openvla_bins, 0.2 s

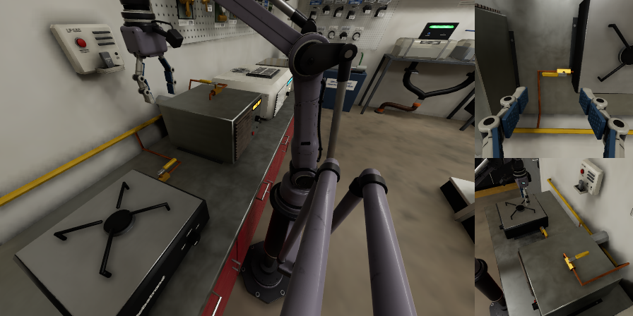R -213 -180 441, -3 75 66, -43 59 -69, 74. Camera 535, 0 -76 -65

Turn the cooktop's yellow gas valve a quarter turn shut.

121 147 154 133 121 137 81
